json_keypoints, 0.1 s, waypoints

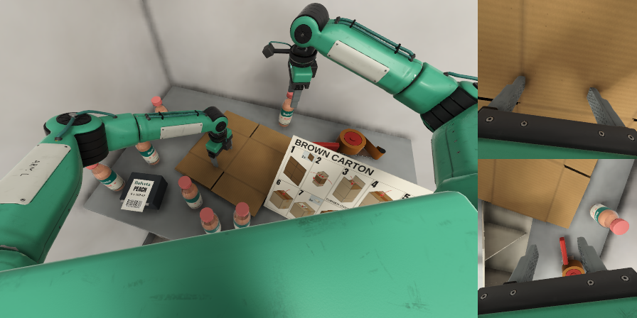R 596 -272 299, 0 -4 -100, 98 -20 1, 60. L 589 -26 25, -5 -6 -100, 74 -67 0, 96. Base. Head -10 58. Camera 122 -14 747, 51 -9 -85, -17 -99 0
{"right": {"points": [596.6, -266.8, 419.0, 556.9, -264.2, 298.9, 635.6, -280.2, 299.4]}, "left": {"points": [595.0, -19.0, 144.5, 631.9, -64.9, 25.0, 545.7, 12.4, 24.8]}, "base": [0.0, 0.0, 0.000], "head": [-0.173, 1.018]}

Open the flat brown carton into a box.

{"right": {"points": [597.4, -266.5, 418.7, 557.6, -264.0, 298.6, 636.3, -280.0, 299.1]}, "left": {"points": [604.2, 0.6, 140.4, 641.1, -46.4, 21.3, 555.2, 31.6, 20.4]}, "base": [0.3, -0.2, 0.001], "head": [-0.160, 1.010]}
